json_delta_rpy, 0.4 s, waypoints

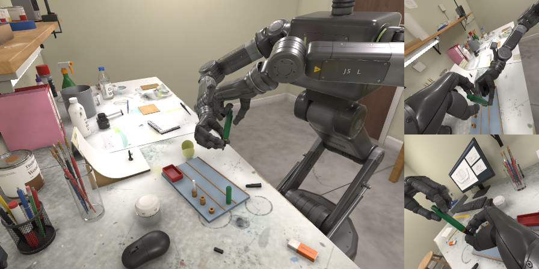R 507 -7 142, -8 97 -22, 100 9 3, 6, tips 15 35 124, 23 57 125, 7 56 125, -10 43 56, -22 42 51. L 508 21 231, -3 -23 -97, -41 89 -20, 26, tips 15 -27 125, 24 -67 125, 7 -68 125, -10 -40 66, -21 -39 59. Base. Camera 898 479 511, -48 -73 -48, -82 57 -4

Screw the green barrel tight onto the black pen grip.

{"right": {"position": {"x": 0.4, "y": -0.2, "z": -0.3}, "grip": 0.00, "thumb": {"thumb_x": -0.1, "thumb_y": 17.0, "thumb_z": -6.0}, "index": {"index_x": -1.2, "index_y": -6.8, "index_z": -2.8}, "middle": {"middle_x": -1.2, "middle_y": -8.7, "middle_z": -4.4}, "ring": {"ring_x": -0.2, "ring_y": 0.2, "ring_z": -0.1}, "little": {"little_x": 0.4, "little_y": 0.0, "little_z": -0.1}}, "left": {"position": {"x": -1.1, "y": 0.2, "z": 1.0}, "rotation": {"roll": 2.9, "pitch": 7.3, "yaw": 32.1}, "thumb": {"thumb_x": 0.1, "thumb_y": 0.0, "thumb_z": 0.0}, "index": {"index_x": 0.0, "index_y": -0.6, "index_z": 0.1}, "middle": {"middle_x": 0.0, "middle_y": -0.3, "middle_z": 0.2}, "ring": {"ring_x": -0.1, "ring_y": -0.4, "ring_z": -0.6}, "little": {"little_x": 0.3, "little_y": 0.5, "little_z": 0.4}}, "base": {"forward": 0.0, "left": 0.1, "turn_left": 0.0}}
